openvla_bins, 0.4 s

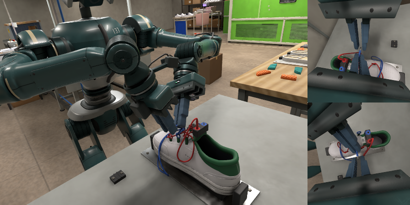R 37 60 481, 46 72 52, 63 14 -76, 12. L 66 52 507, -16 93 -33, -57 18 80, 4. Base. Camera 447, -11 -89 -44

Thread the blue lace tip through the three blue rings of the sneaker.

124 124 123 123 130 128 29 144 121 135 136 129 150 0 128 128 128
